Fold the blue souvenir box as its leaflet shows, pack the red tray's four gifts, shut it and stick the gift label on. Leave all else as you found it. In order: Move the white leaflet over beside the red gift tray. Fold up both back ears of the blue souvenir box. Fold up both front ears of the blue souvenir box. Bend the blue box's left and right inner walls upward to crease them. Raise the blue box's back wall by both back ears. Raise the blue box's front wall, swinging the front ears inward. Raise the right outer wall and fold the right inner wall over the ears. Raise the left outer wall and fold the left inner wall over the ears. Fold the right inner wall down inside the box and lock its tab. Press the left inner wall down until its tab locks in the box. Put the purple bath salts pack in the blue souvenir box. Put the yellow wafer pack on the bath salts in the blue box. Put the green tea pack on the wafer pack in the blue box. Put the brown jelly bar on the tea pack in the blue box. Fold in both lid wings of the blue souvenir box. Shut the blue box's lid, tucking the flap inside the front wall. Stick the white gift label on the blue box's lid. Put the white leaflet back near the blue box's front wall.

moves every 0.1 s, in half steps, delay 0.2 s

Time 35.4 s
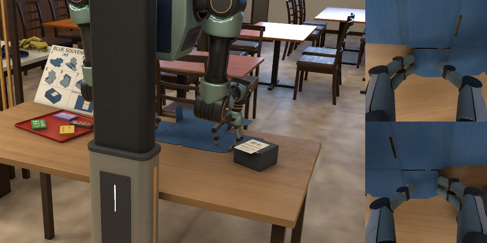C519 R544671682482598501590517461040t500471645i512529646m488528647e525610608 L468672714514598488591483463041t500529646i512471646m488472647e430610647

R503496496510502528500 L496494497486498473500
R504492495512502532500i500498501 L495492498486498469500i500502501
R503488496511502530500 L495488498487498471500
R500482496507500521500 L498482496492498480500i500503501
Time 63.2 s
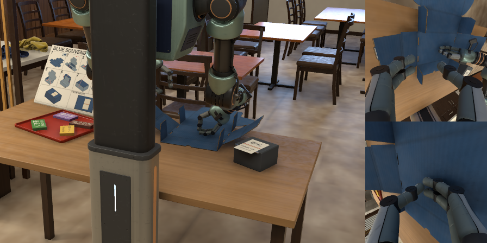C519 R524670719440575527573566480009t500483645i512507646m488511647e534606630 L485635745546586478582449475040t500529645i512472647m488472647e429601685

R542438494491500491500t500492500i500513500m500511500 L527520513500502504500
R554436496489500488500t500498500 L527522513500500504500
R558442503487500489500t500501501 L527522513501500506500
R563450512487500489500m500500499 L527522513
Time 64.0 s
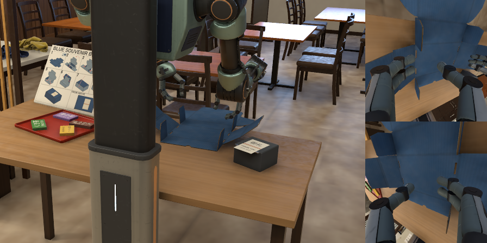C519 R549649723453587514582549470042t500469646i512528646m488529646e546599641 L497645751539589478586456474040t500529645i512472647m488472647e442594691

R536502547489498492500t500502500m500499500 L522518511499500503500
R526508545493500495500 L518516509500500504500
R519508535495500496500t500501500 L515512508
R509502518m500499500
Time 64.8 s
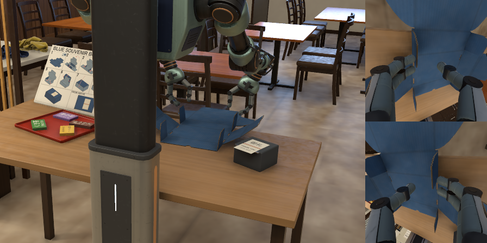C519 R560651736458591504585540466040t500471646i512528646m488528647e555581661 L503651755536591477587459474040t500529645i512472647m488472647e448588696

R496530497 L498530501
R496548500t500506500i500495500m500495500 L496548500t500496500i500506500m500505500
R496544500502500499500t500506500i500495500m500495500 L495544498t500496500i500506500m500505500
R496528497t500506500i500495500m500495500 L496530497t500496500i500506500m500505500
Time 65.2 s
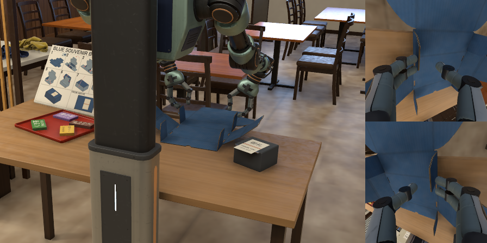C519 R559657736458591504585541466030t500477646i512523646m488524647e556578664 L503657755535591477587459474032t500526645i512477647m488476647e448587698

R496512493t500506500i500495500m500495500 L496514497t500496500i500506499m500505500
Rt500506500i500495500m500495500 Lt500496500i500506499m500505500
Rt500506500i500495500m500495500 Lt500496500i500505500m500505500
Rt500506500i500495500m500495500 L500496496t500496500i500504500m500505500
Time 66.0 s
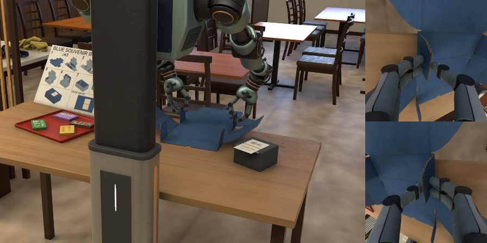C519 R559662736459591504585540466003t500492646i512512647m488512647e557572667 L502662755536591477588459474009t500515645i512490647m488488647e448586699

Rt500505497i500496498m500495498 Lt500496501i500506500m500505500
R496496493500502500500t500513493i500491496m500490495 L496498497t500496501i500502500m500505500
R489496492t500520488i500485493m500484492 L493498499500502500500t500496498i500505498m500504498
R480496488500504500500t500521488i500485493m500484492 L487498500500504500500t500488493i500510494m500509495
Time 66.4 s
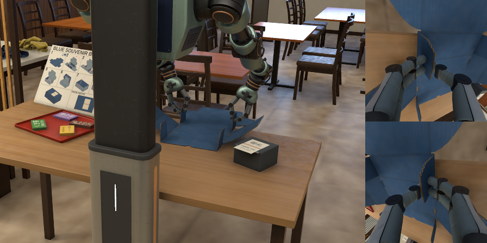C519 R559662736459591505585540466000t500493646i512510647m488510647e557572667 L502661755536591477587459474003t500513646i512493648m488493647e448586699

R471498484500508500500i500485493m500483492 L478498500500506500500t500481489i500516492m500514493
R468498483503508501500 L477498499504508498500t500480489i500516492m500514493
R479498486512504496500i500485493 L486498494512506496500t500481490
R488498486521502493500 L492498489520502492500
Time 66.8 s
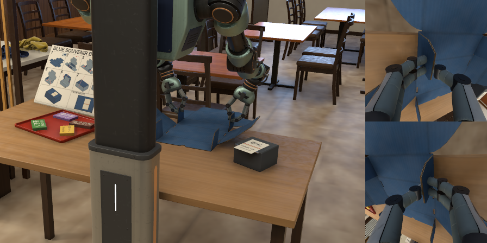C519 R554662734460591508584540463000t500494645i512510646m488510646e551585658 L498662756535591478586460469000t500511644i512494646m488494646e446586700

R493496486529500491500 L496498484529500487500
R492498484535500489500 L497498481533500485500
R491498482534500487500 L496498479533500485500
R490500481534500487500 L495500478533500485500
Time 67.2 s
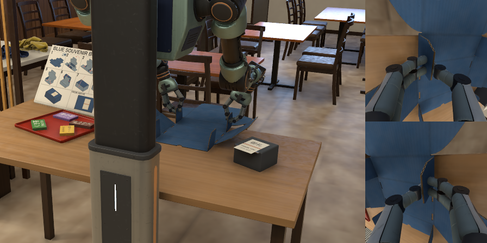C519 R553661732466591525586540470000t500494645i512510646m488509646e544599643 L497661754541591494583460461000t500511644i512494646m488495645e441598685

R488500477532500488500 L493500474531500486500
R488502472527500491500m500485494 L490500469526500489500
R486504469 L489502465
R486506469 L490506467
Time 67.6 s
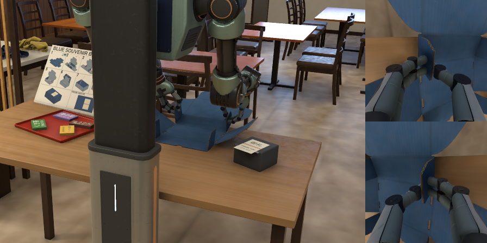C519 R551660727475586544590537478000t500494645i512510646m488509646e537606627 L495661750549586514579462452000t500511644i512494646m488495645e435606669

R487512471499498503500 L490510469497500499500
R487518471496498502500 L490516469496500500500
R486524469495500503500 L490524467494500501500
R485534467493500504500 L489534465m500512495
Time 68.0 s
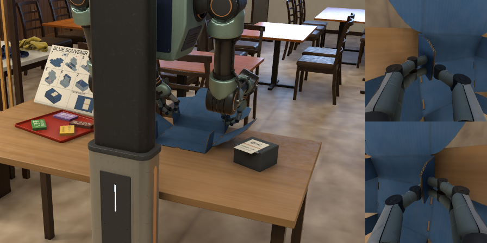C519 R549660722475585546590538479000t500494645i512509646m488509646e534608621 L493661745550585515579462452000t500511645i512495646m488495645e433608663

R486544469491498505500 L490542467493500504500m500513494
R488552472 L493548470490500503500
R489554479493498504500 L497550477490502503500
R493552486492500502500 L501548484
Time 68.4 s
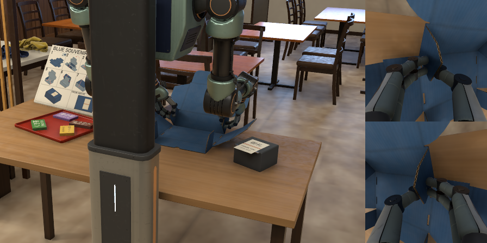C519 R547664716474586544590538478000t500492645i512507644m488507645e533609618 L490664739549586513580462454000t500513645i512497644m488497644e431609659

R496542497 L505540493
R500532504 L506528499
R500520504497498504500
R499516503
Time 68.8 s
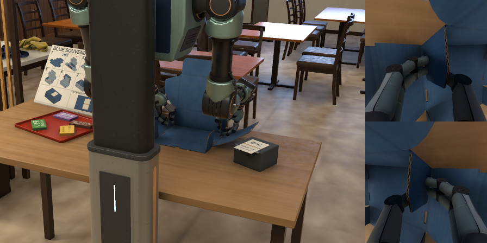C519 R546669714474587542590538477000t500492646i512507643m488507646e532609616 L489670737548587512580462454000t500512645i512497644m488497645e431609658

hold
hold
R499516503t500525485i500486495m500483492 Lt500486494i500508497m500508496
Rt500528482i500483493m500481490 L506508499t500497499i500502499m500502499
R499518503t500529482m500480490 L506506499t500501500i500499500m500499500
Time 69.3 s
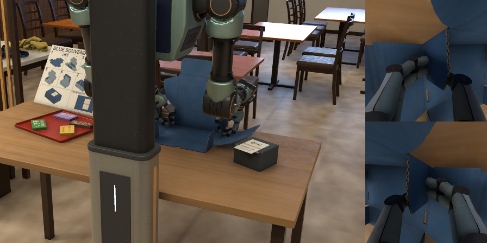C519 R546669714474587542590538477000t500492646i512507643m488507646e532609616 L489670737548587512580462454000t500513645i512497644m488496645e431609658

R498518501 L504504500t500502499i500498500m500497500
Ri500483493 L503502501t500503499i500496500m500496500
R498518501 L501496502t500505500i500492501m500492501
L498482496t500514500i500479502m500478501
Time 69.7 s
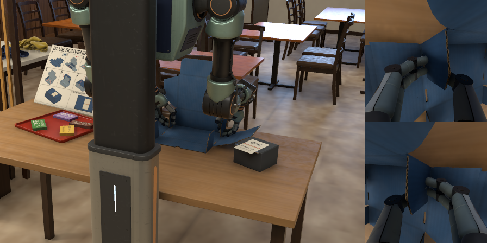C519 R546670714474587542590538477000t500492646i512506643m488507645e532609616 L490670736548587511580461454004t500516645i512495644m488495644e431609658

L494468492t500521500i500473502m500470501
R498518501 L493460490499502498500t500525501i500471502m500467501
L493456490t500526500i500472501m500471500
L494458488499502498500t500526500i500472500m500473500
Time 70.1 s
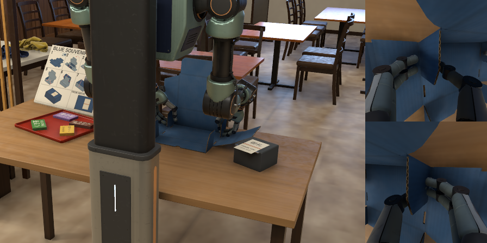C519 R546670714474587542590538477000t500492646i512506643m488507645e532609616 L489664735549587510579461453051t500536645i512469646m488467646e430609656

L494460489t500527499i500475500m500478500
L496466493t500517499i500480499m500483500
L496476493499502498500t500508500m500489500
L497484495503508496500t500502500
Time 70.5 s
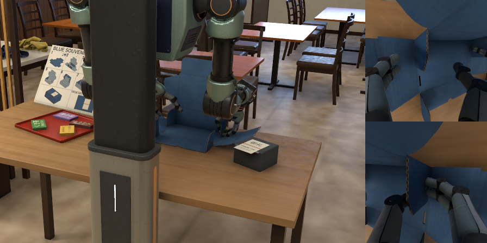C519 R546670714474587542589538477000t500492646i512506643m488507645e532609616 L488655732549586510579460453113t500567645i512437647m488437647e429610654

L496488497504516495500i500498500
L496492500506522495500
L496492500508526494500
L496492497510528493500
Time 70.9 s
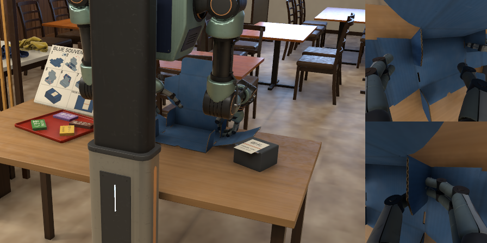C519 R546670714474587542589538477000t500492646i512506643m488507645e532609616 L487652731553584507572459443121t500569645i512432646m488432647e426610654

L497492499510528493500
L499494498506522495500
L500494500504516495500
L497496499504516495500
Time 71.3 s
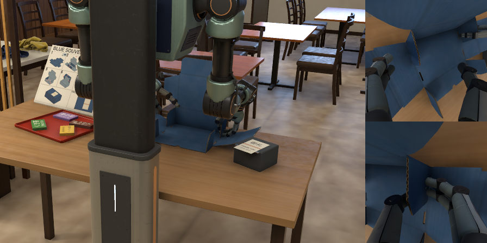C519 R546670714474587542589538477000t500492646i512506643m488507645e532609616 L486651730558581501557460428121t500569645i512432646m488431647e423610657

L497494499506520495500
R496516502 L499494498506522495500
L499494498506522495500
L499494498506520495500
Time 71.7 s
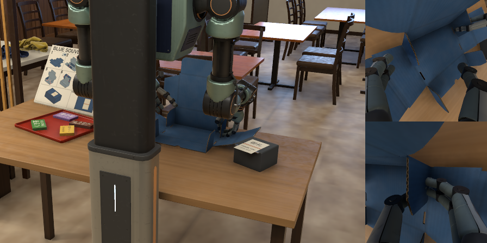C519 R546670714474587542589538477000t500492646i512506643m488507645e532609616 L486649730561579496545462419121t500569645i512432646m488431647e421609659

L498496496504516495500
L498496496504516495500
L498496496504518495500
L501498497504516495500
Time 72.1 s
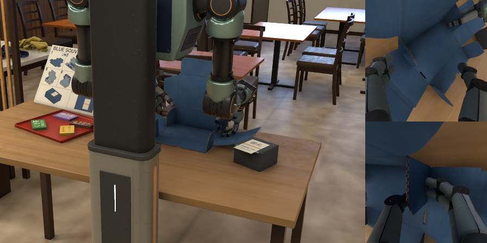C519 R546670714474587542589538477000t500492646i512506643m488507645e532609616 L486648729563577491532464412121t500569645i512432646m488432647e419609661

L501498497504516495500
L500498496506518495500
L500498496507520496500
L500500496507518496500
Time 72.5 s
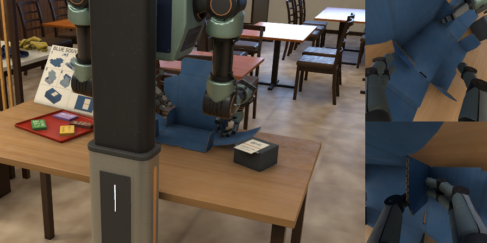C519 R546670714474587542589538477000t500492646i512506643m488507645e532609616 L486648728564575486518467408121t500569645i512432646m488432647e418609663

L500500496504514495500
L500502496504516495500
L502502495506520495500
L502502495508524494500
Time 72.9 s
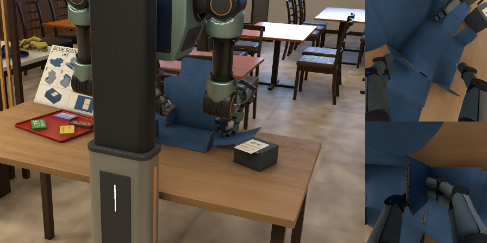C519 R546670714474587542589538477000t500492646i512506643m488507645e532609616 L486648726565574481505471405121t500569645i512432646m488431647e418608664

L501502493508528494500
L503502492508530494500
L503502492508528494500
L502500495506516495500
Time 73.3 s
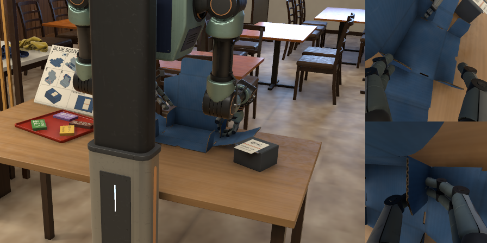C519 R546670714474587542590538477000t500492646i512506643m488507645e532609616 L486648724563572472484477404121t500569645i512432646m488432647e420608667

hold
hold
hold
L501510506
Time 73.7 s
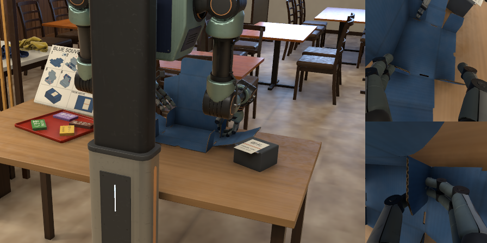C519 R546670714474587542589538477000t500492646i512506643m488507645e532609616 L486648723563571469477480405121t500569645i512432646m488432647e420608668

L505520509
L504522507
L502518504
L501516502
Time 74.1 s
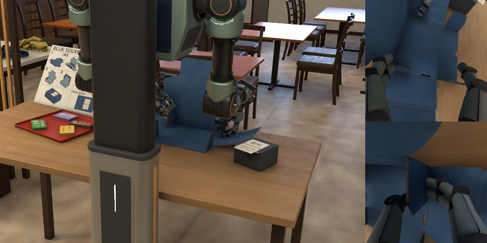C519 R546670714474587542590538477000t500492646i512506643m488507645e532609616 L487651725563571469477480405121t500569645i512432646m488431647e421607669

L501514502
L500512500
L500512500
L499514498
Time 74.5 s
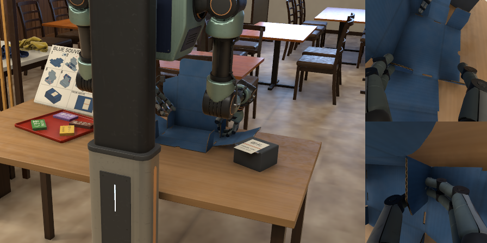C519 R546670714474587542590538477000t500492646i512506643m488507646e532609616 L487654725563571470477480405120t500569645i512432647m488431647e421607669

L499516498
L497518495i500498500m500501500
L496518493
L496518493i500497499
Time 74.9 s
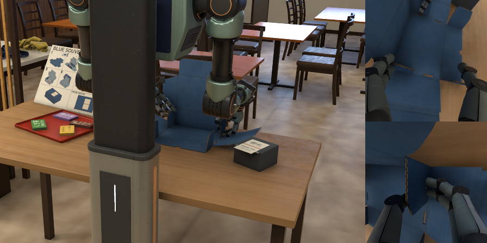C519 R545670714474587542590538477000t500492646i512506643m488507646e532609616 L487655725564571471477483404120t500569645i512434647m488431646e421608668

Li500497499
hold
Lm500503501
Rt500523487i500487495m500485492 Li500497500m500504502
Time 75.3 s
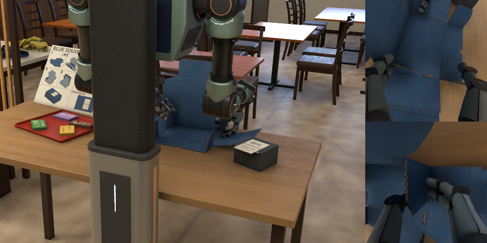C519 R545670714474587542590538477000t500492646i512506643m488507646e532609616 L487655724564571472477484404121t500569645i512433647m488430646e421608667

Rt500508497i500495499m500495498
Rt500499500i500501500m500501500
Rt500498500i500502500m500502500 Li500496499m500505501
Rt500498499i500504500m500504500 Lm500505501
Rt500497499i500505501m500506501
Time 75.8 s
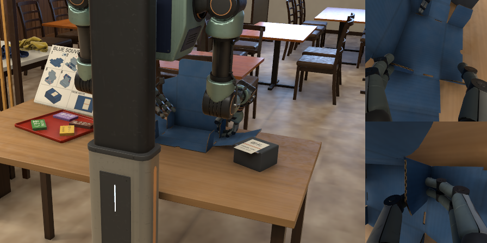C519 R545671714473587542589538477002t500488646i512508643m488507644e532609616 L487655724564571472477484404120t500569645i512433647m488431646e421608667

Rt500487499i500515502m500517502 Lm500505502
Rt500484499i500516503m500523503 Li500494498
Rt500489500i500511502m500526503
Rm500528504
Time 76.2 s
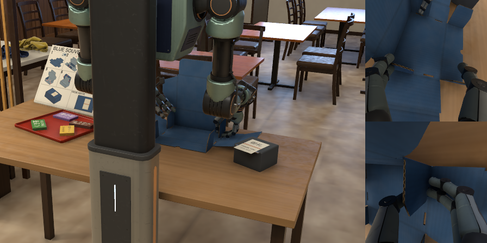C519 R545671714473587542589539477020t500478645i512519645m488510643e532609617 L487655724564571472477484404120t500569645i512433647m488431646e421608667

Ri500502501m500527504 Li500494498m500506502
R506506499m500527505
R508504498m500527505 Li500494498m500507502
R506502499t500501500m500526505
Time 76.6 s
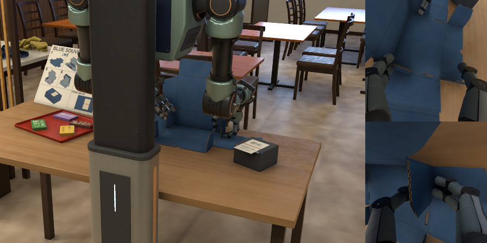C519 R544670714473587542589539477032t500473646i512524647m488520643e532609617 L486655724564571472476484404121t500569645i512433647m488430646e421608667

R505500497m500525504 Li500493498
R503496492497500499500m500524504 Lm500508502
R500492482494500501500
R495490478m500515502
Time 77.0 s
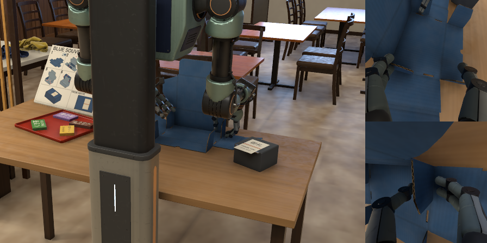C519 R544668713473587541589539476037t500474646i512525647m488531647e532609616 L486655724564571472477484404120t500569645i512433647m488431646e421608667

R495488478495500503500m500508501 Li500492497
R493484479493500504500m500501501 Li500491497
R490480476492500502500m500495500 Lm500508503
R483484459488500504500m500485499 Li500490497
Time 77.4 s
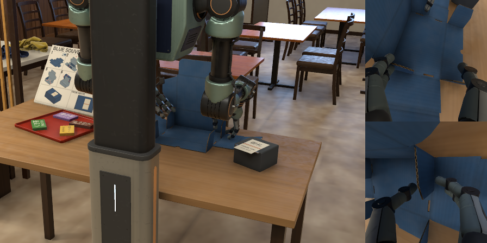C519 R543665708471588537588540474043t500474646i512525647m488544649e530610613 L487656724564571472477484404120t500569645i512434647m488431646e421608667

R476488441483500507500m500484498
R474488437483500507500m500487498 Li500489497
R472490438486500507500
R476496445491500505500 Lm500509502
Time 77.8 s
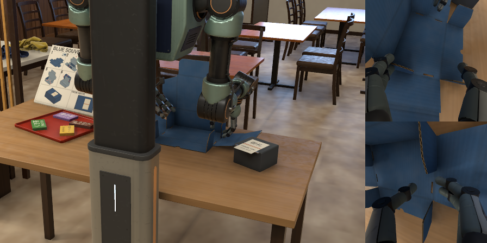C519 R538662696468591528587540470035t500474646i512525647m488528647e527610607 L487655724564572472477484404120t500569645i512433647m488431647e421608667

R479500452 Li500489496
R481500456 Lm500510502
R483500459
R490500476 Lm500510503
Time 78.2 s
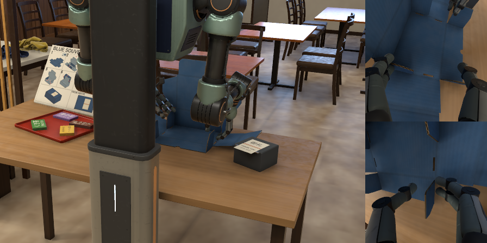C519 R533661685466591525586540469034t500474646i512525647m488526647e522609598 L487656724564571472477484404120t500569645i512433647m488431646e421608667

R496500493
Li500488496m500511503
hold
Li500488495
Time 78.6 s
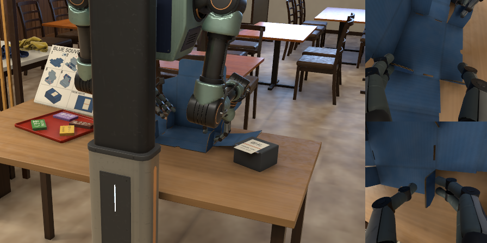C519 R532661682466591525586540469034t500474646i512525647m488526647e520609595 L487655724564571472477484404121t500569645i512433647m488430646e421608667

R501500502 Lm500512503
hold
R503502501
Li500487495
R501500502 Lm500513503
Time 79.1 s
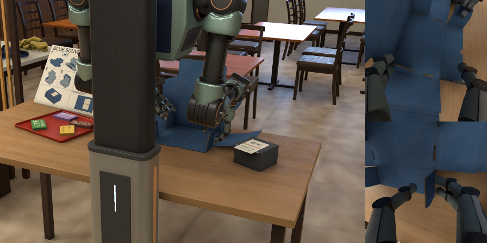C519 R532661682466591525586540469034t500474646i512525647m488526647e520609595 L487656724564572472477484404121t500569645i512433647m488430646e421608667

hold
Li500486495
Rt500505500i500495500m500495500
hold
Rt500505500i500495500m500495500 Lm500514504
Rt500505500i500495500m500495500
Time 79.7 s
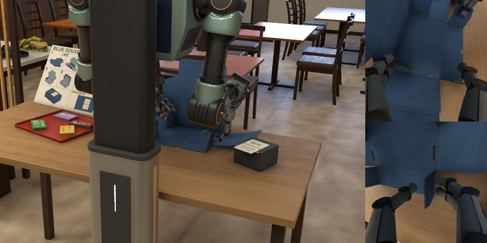C519 R532661682466591525586540469029t500476646i512522647m488524647e520609595 L487656724564572472477484404121t500569645i512433647m488430646e421608667

Rt500505500i500495500m500495500 Li500486495
Rt500505500i500495500m500495500 Li500485495m500515504
Rt500505500i500495500m500494500
Rt500505500i500495500m500494500 Lm500516504
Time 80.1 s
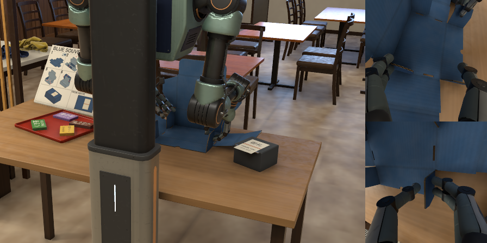C519 R532661682466591525586540469017t500483646i512517647m488518647e520609595 L487655724564572473477484404121t500569645i512432647m488430646e421608667

Rt500505500i500495500m500494500
Rt500505500i500494500m500494500
Rt500505500i500494500m500494500
Rt500503500i500494500m500494500 Lm500517504
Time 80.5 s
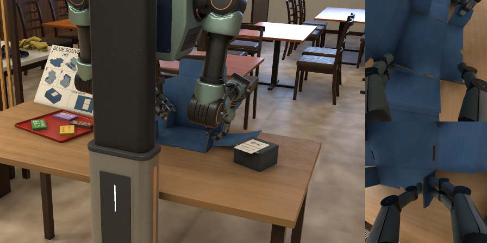C519 R532661682466591525586540469006t500489646i512511647m488511647e520609595 L487655724564572473477484404121t500569645i512432647m488430646e421608667

Rt500505498i500496498m500496498
Rt500513493i500491495m500491495
Rt500520489i500485492m500485492 Li500485494m500518504
Rt500520488i500484492m500484492
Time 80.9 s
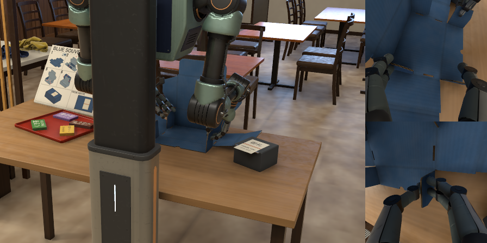C519 R532661682466591525586540469001t500490646i512509647m488508647e520609595 L487655724564572473477484404121t500569645i512432647m488430646e421608667

Rt500520489i500484492
Lm500519504
hold
hold
